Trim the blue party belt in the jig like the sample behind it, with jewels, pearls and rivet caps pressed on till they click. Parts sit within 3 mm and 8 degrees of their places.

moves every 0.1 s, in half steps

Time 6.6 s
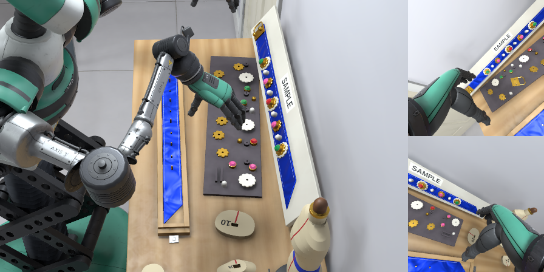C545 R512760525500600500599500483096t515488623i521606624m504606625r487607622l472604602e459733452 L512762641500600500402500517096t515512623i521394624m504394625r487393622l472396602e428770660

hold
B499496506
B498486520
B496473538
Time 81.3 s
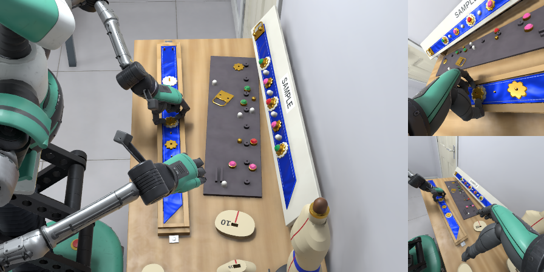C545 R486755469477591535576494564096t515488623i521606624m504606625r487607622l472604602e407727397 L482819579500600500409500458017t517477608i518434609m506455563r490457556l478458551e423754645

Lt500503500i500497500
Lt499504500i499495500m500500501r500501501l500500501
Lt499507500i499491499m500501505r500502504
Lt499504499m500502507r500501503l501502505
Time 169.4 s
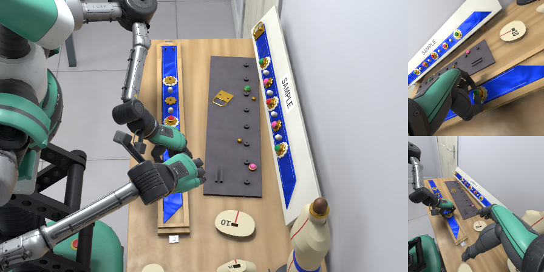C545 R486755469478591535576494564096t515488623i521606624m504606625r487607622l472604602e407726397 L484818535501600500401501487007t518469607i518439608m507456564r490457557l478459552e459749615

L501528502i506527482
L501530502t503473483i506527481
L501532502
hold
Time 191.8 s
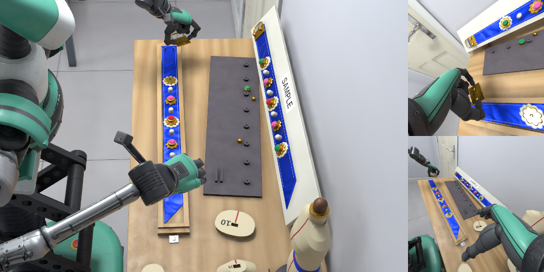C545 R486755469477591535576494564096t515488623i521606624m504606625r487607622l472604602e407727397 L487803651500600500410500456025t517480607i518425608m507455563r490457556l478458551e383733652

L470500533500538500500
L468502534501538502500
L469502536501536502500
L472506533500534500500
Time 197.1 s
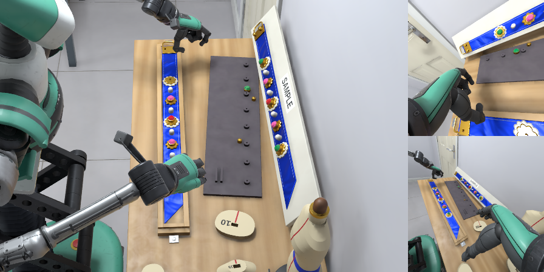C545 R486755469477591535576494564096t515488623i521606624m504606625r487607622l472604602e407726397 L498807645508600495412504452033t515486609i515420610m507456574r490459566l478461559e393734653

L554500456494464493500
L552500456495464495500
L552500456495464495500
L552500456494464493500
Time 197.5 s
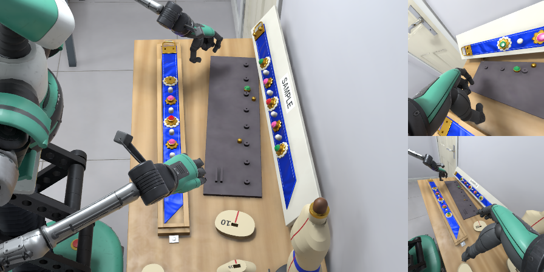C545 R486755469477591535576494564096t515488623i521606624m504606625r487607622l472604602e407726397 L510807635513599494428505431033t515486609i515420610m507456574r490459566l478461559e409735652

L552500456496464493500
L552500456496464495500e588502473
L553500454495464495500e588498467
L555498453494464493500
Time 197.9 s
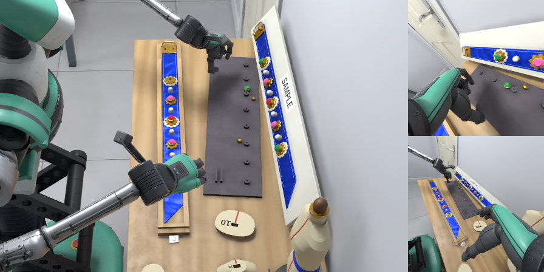C545 R486755469477591535576494564096t515488623i521606624m504606625r487607622l472604602e407727397 L521807626519598494449505414033t515486609i515420610m507456574r490459566l478461559e427735647

L557498453494464493500
L559502450495464495500
L562504447495466495500
L564508447496468495500
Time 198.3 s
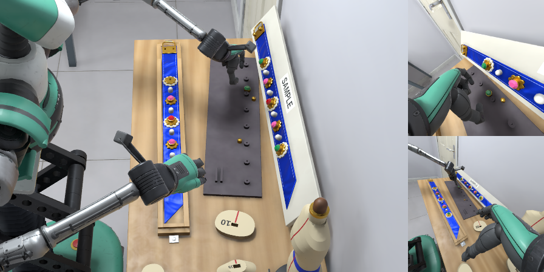C545 R486755469477591535576494564096t515488623i521606624m504606625r487607622l472604602e407726397 L534807615524597496474503404033t515486609i515420610m507456574r490459566l478461559e445738635

L559516450497472497500
L540526466497478497500
L520530482497484497500e529514463
L507520494
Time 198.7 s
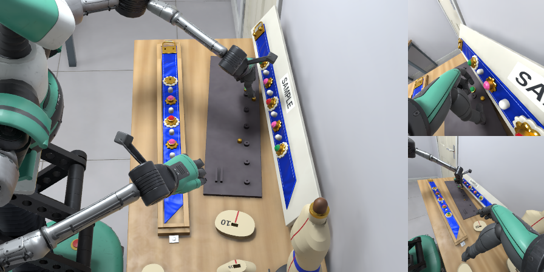C545 R486755469477591535576494564096t515488623i521606624m504606625r487607622l472604602e407727397 L543812607527596498491501400033t515486609i515420610m507456574r490459566l478461559e456742622

hold
hold
hold
L500518500t501497498i501503498
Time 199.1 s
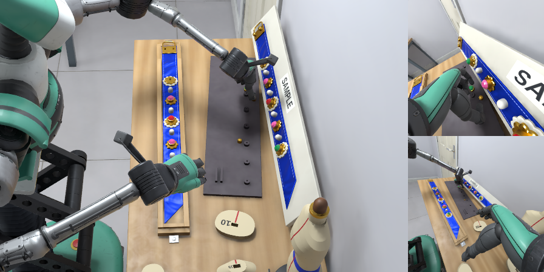C545 R486755469477591535576494564096t515488623i521606624m504606625r487607622l472604602e407727397 L544813607528596498491501400033t515486609i515420610m507456574r490459566l478461559e456742622

L500538500t501491498i501508498
L500542500t502488498i502511498
L498532501t501490499i501507499
L498522501t501494500i501505500
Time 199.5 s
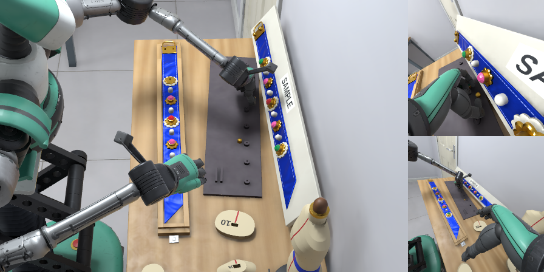C545 R486755469477591535576494564096t515488623i521606624m504606625r487607622l472604602e407727397 L544821607528596498491501400017t517475607i517430608m507456574r490459566l478461559e457746620

L498514499t499504500i500501500
L500506500t500501499i501506498m500500498r500500498l501500499
L500502500t500502500i500502500m499500500r500501500l501500500
Lt501497500m500500501
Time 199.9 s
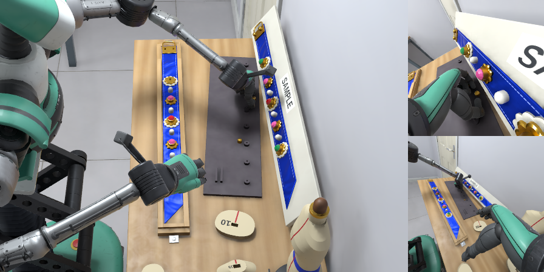C545 R486755469477591535576494564096t515488623i521606624m504606625r487607622l472604602e407727397 L544823607528596498491501400015t517475606i518435607m506456573r490459565l479461559e457747620

Lt500498499i500502500m500500501r500500501
Lt500498500i500502500
Lt500496500i500505500
Li500504501
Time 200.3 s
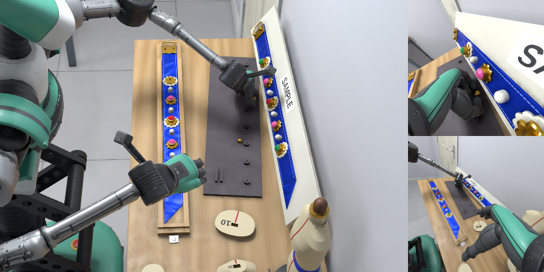C545 R486755469477591535576494564096t515488623i521606624m504606625r487607622l472604602e407727397 L544823607528596498491501400010t517472606i518437608m506457574r490460566l479461559e457747620

Lt500496500i500505500
Lt500497500i501505500
Lt500497500i501505500
Lt500497500i501505500
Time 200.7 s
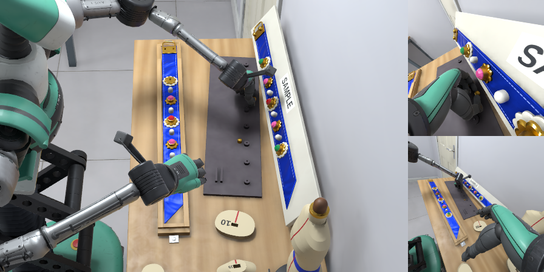C545 R486755469477591535576494564096t515488623i521606624m504606625r487607622l472604602e407727397 L544823607528596498491501400003t517468606i519443608m506457574r490460566l479461559e457747620

Lt500497500i500505500
Lt500501499i500501499
Lt501498498i501503498m500500499r500500499l500500499
L500500500t501497498i501503497m500500497r500500497l500500498
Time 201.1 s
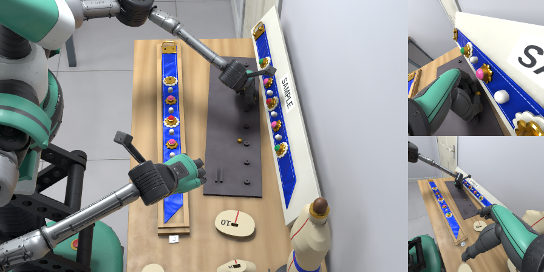C545 R486755469477591535576494564096t515488623i521606624m504606625r487607622l472604602e407727397 L544823607528596498491501400002t518468606i519445608m506456573r490460565l479461559e457747620

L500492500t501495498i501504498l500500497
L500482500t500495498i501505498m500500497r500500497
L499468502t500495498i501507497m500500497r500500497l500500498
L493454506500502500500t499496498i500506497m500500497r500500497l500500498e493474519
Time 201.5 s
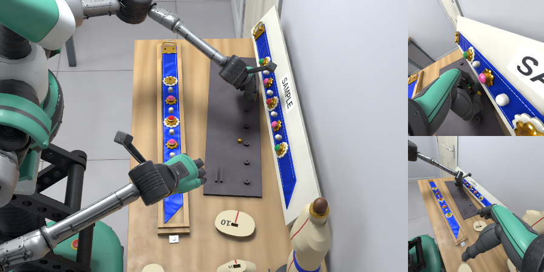C545 R486755469477591535576494564096t515488623i521606624m504606625r487607622l472604602e407727397 L543818607528596498491501400001t518466607i519444609m506456569r490460561l479460556e456746621

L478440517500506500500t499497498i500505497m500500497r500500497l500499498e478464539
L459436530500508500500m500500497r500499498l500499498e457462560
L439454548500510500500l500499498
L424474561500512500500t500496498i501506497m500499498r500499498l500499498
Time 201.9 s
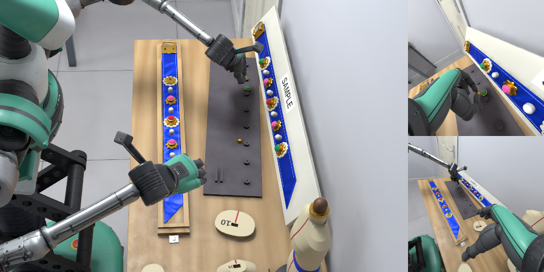C545 R486755469477591535576494564096t515488623i521606624m504606625r487607622l472604602e407727397 L533807615528596497485501401001t518466607i518444609m507456566r490459559l478459553e448739633

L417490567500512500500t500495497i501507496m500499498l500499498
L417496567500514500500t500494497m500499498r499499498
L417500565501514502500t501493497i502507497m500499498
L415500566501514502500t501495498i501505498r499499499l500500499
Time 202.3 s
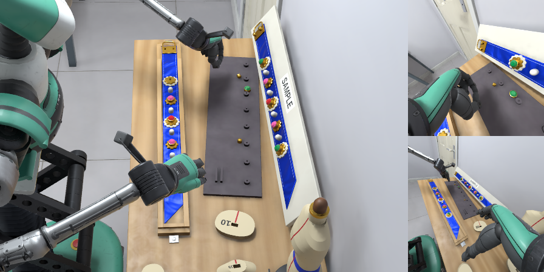C545 R486755469477591535576494564096t515488623i521606624m504606625r487607622l472604602e407727397 L515806629527596494475501403000t518462604i520450606m507455563r490458557l478458552e427737647

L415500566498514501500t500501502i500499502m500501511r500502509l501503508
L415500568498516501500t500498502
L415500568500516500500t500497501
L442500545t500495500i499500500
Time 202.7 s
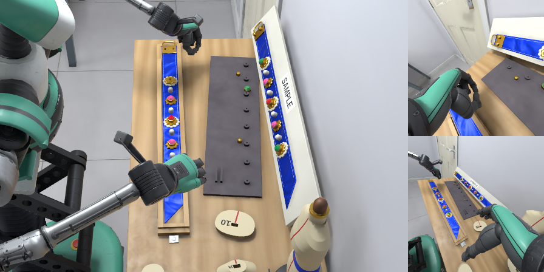C545 R486755469477591535576494564096t515488623i521606624m504606625r487607622l472604602e407727397 L498806644526596490464500407000t518461607i520448608m507456574r490460566l479461559e402735653

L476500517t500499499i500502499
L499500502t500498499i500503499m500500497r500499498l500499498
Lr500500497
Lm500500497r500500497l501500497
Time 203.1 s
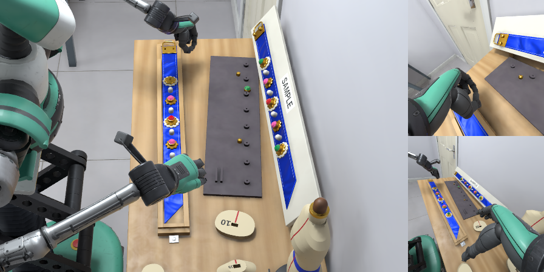C545 R486755469477591535576494564096t515488623i521606624m504606625r487607622l472604602e407727397 L497806644526596490464500407000t517460607i519449608m507456572r490460564l479461558e398734654

Lm500500497r500500497l500500498
L502500499l500500498
L521500494501498504500t501501499i500498499m500500499r500499500l500499500
L543500490502496508500t500507500i499490500m500500502r500500502l501500502
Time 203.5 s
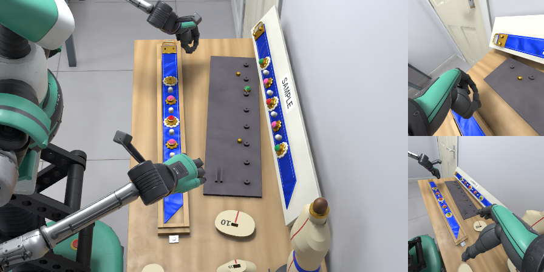C545 R486755469478591535576494564096t515488623i521606624m504606625r487607622l472604602e407727397 L499807644524597491465500406000t517461606i519448607m507456570r490459562l478460556e400734653

L570498484503494512500t500511500i498486500m500501504r500499503l501500504
L588500479505492517500t500510501i498488500r500500502l500501503
L599500476506488521500m499500502r500500502
L601502476507488523500t500502500m499500501e636506445
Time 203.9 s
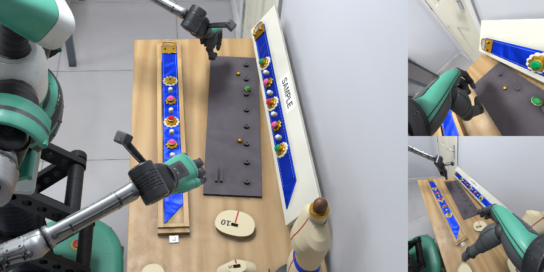C545 R486755469478591535576494564096t515488623i521606624m504606625r487607622l472604602e407727397 L518807640512599496472500404011t517472607i517434607m506457574r490459565l478461559e423737648

L593508476506488521500
L579516480506490515500r500500501
L550526486505494511500
L525530493504496507500
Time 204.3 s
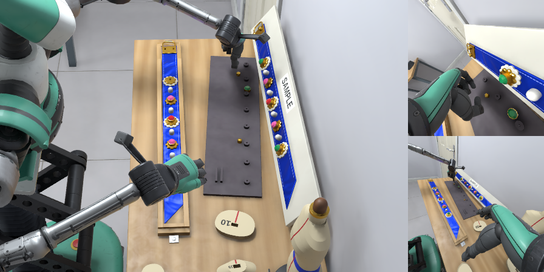C545 R486755469477591535576494564096t515488623i521606624m504606625r487607622l472604602e407727397 L532811636500600501478501403011t517472607i517434607m506457574r490460566l478461560e445739635

L508520500
hold
L499500502
hold
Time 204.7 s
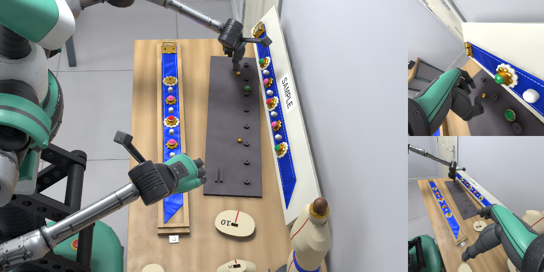C545 R486755469477591535576494564096t515488623i521606624m504606625r487607622l472604602e407727397 L533813636500600501478501402011t517472607i517434607m506457574r490460566l478461560e447741633

L500504500
L500520500
L501538502
L501540502
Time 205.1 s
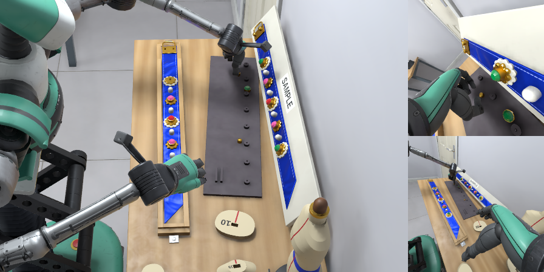C545 R486755469477591535576494564096t515488623i521606624m504606625r487607622l472604602e407727397 L533818636500600501478501402011t517472607i517434607m506457574r490460566l478461560e448743632

L502532499
L499522498
L498516501
L500508500
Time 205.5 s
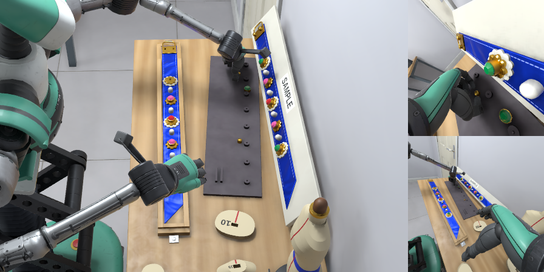C545 R486755469477591535576494564096t515488623i521606624m504606625r487607622l472604602e407727397 L533823636500600501478501402011t517472607i517434607m506457574r490460566l478461560e448745631

L500502500
hold
hold
Lt500495500i500505501
hold
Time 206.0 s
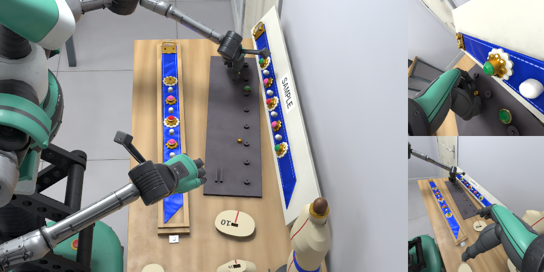C545 R486755469477591535576494564096t515488623i521606624m504606625r487607622l472604602e407727397 L533823636500600501478501402008t517470607i518436608m506457574r490460566l478461560e448745630

Li500505500
Li501506499
Lt500499500i501506500
Lt500498500i501505500
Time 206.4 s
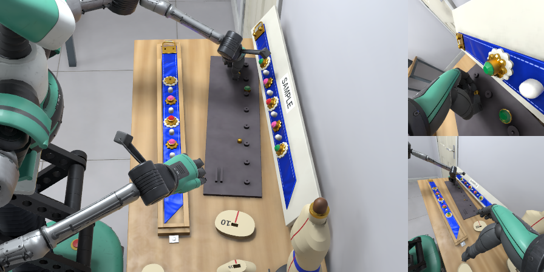C545 R486755469477591535576494564096t515488623i521606624m504606625r487607622l472604602e407727397 L533823636500600501478501402002t517467607i519442609m506457574r490460566l478461560e448745630

Lt500501499i500501499
Lt500498498i500503498m500499500r500500499l501500499
Lt501495497i501505496m500500497r500500497l501500497
Lt501493496i501507496
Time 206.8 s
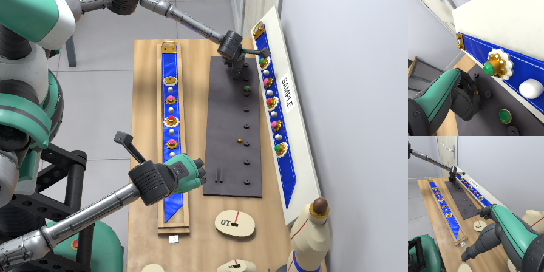C545 R486755469477591535576494564096t515488623i521606624m504606625r487607622l472604602e407727397 L533823636500600501478501402001t517466606i519443608m506457572r490460564l479461558e448745630

L500496500t501496498i501505497m500500497r500500497l501500497
L500488500t501494498i501507497m500500497r500500497l501500497
L500474500m500500497e497482505
L498462501498502501500t501492496i502508496m500500497r500500497l500500498
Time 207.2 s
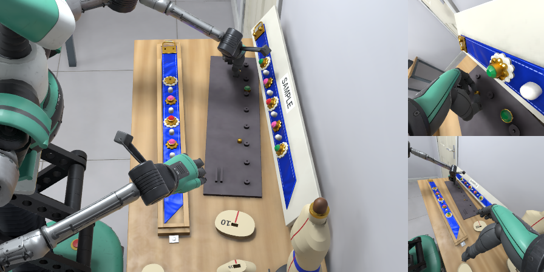C545 R486755469477591535576494564096t515488623i521606624m504606625r487607622l472604602e407727397 L533819636500600501478501402001t518466606i518443608m506457568r490460561l480461555e448744631

L485448506498506501500
L465438514500510500500i502509496m500500497r500499497l500499498
L441442527500516500500
L421462537500520500500m500500497r500499498
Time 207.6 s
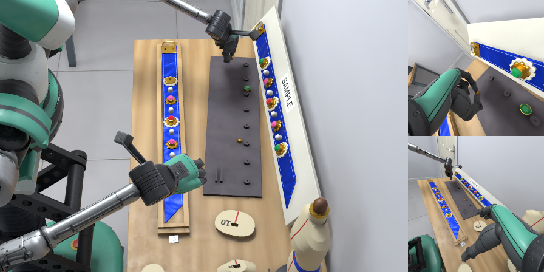C545 R486755469477591535576494564096t515488623i521606624m504606625r487607622l472604602e407726397 L524808640500600501469501405001t518466606i520444609m506457565r490459558l479460552e439738640

L408482543500524500500
L404494544500526500500t501492496m500499498r499499499l500499499
L404500544498526501500
L404500542499526502500
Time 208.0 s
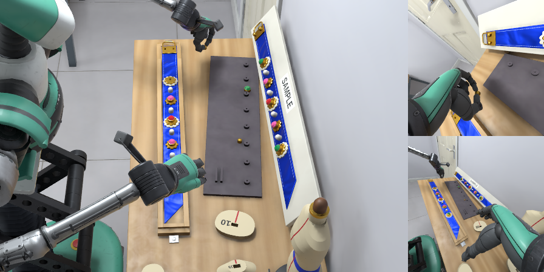C545 R486755469477591535576494564096t515488623i521606624m504606625r487607622l472604602e407727397 L503807649500600500452500412001t518466606i520444609m506456563r490458557l479459551e414735651

L402500542501526502500i500509494m500499500r500499499l500499499
L402500544500524500500
L408500543498522501500e385490497
L415500538498518501500e395496488
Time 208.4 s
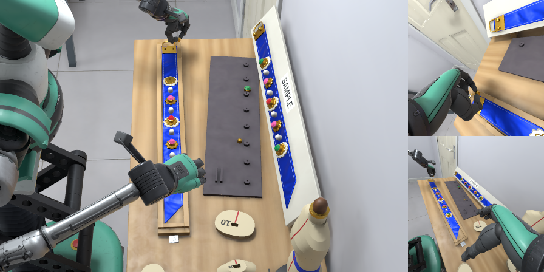C545 R486755469477591535576494564096t515488623i521606624m504606625r487607622l472604602e407727397 L483807658500600500437500422002t518466607i518444609m506455563r490457556l478458551e389733653

L431504530500514500500
L452508522500510500500
L472516512
L489520505
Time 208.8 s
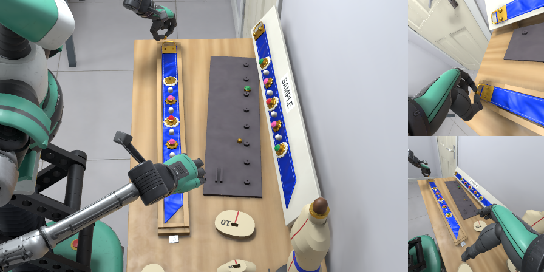C545 R486755469477591535576494564096t515488623i521606624m504606625r487607622l472604602e407727397 L474809662500600500432500426002t518466607i518444609m506455563r490457556l478458551e376732651

L499518502
L500516500
L500510500
hold
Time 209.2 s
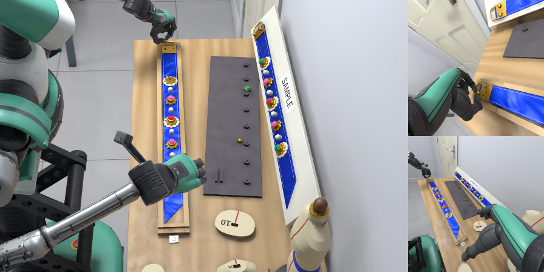C545 R486755469477591535576494564096t515488623i521606624m504606625r487607622l472604602e407727397 L474812662500600500433500426002t518466607i518444609m506455563r490457556l478458551e377732651

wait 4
L502500499
hold
hold
hold
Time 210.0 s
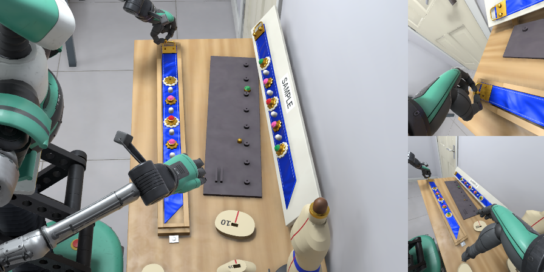C545 R486755469477591535576494564096t515488623i521606624m504606625r487607622l472604602e407727397 L474812662500600500433500426002t518466607i518444609m506455563r490457556l478458551e378732651

L500514500
L500528500
L500528500
L500520500
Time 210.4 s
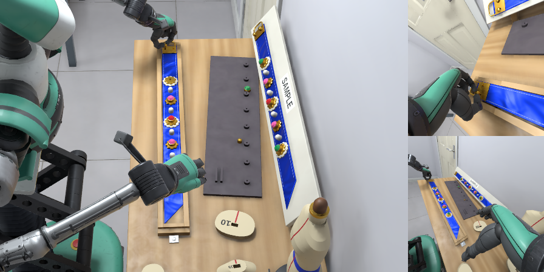C545 R486755469477591535576494564096t515488623i521606624m504606625r487607622l472604602e407727397 L474817662500600499433499426002t518466607i518444609m506455563r490457556l478458551e380732652

L500516500
L500514500
hold
hold
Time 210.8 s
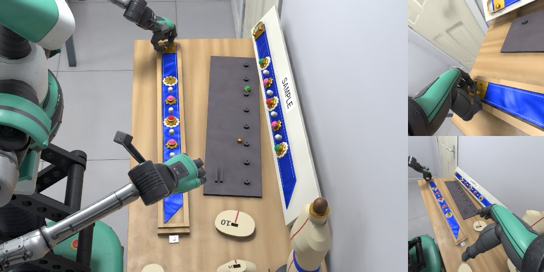C545 R486755469477591535576494564096t515488623i521606624m504606625r487607622l472604602e407727397 L474819662500600500433500426002t518466606i518444609m506455563r490457556l478458551e381732652

hold
L500504500t502485493i503515490m500500501r500500501l500500501
L500506500t503477486i505522483
L500510500t504473482i506525479
L500516500i506525478r500499499
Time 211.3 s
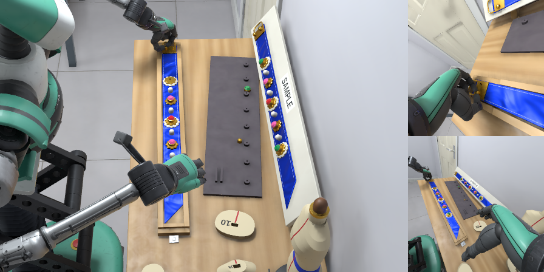C545 R486755469478591535576494564096t515488623i521606624m504606625r487607622l472604602e407727397 L474820662500600500433500426001t517466606i519444608m506455564r490458557l478458552e381732652

L500522500m500500499
L498528501l500500499
L498530501t504473481i506526480
L500532500
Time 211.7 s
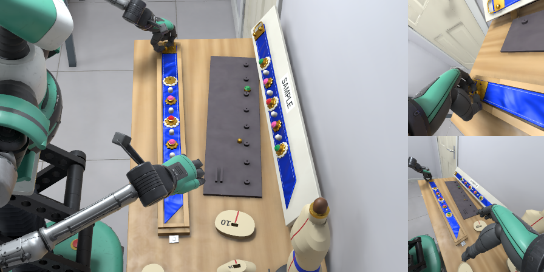C545 R485755469478591535576494564096t515488623i521606624m504606625r487607622l472604602e407727397 L474820662501600500433501426001t517466605i518443608m506455563r490457556l478458551e382732652

hold
hold
L501522502
L501514502
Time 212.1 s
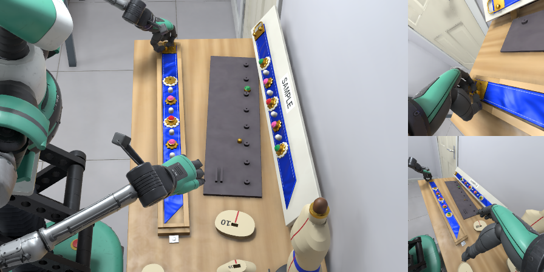C545 R485755469478591535576494564096t515488623i521606624m504606625r487607622l472604602e407727397 L474820662501600500433501426001t517465605i519442608m506455563r490457556l478458551e381732652

L500506500
L500502500
L502502499
L502502499
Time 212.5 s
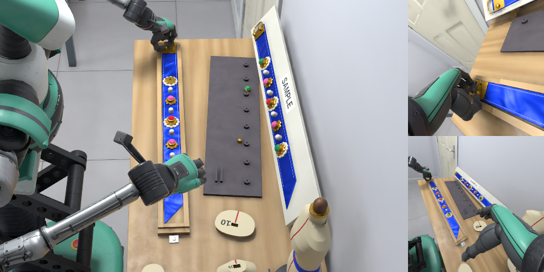C545 R486755469478591535576494564096t515488623i521606624m504606625r487607622l472604602e407727397 L474820662500600500433500426001t517465607i519443609m506455563r490457556l478458551e381732652

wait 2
Lt502485491i503515491
Lt500500499i500501500
Lt500501500i500499500
Lt500502500i500498500
Lt500503500i500497500
Lt500503500i499497500
Lt500508501i499491499m500501504r500502503l501501503
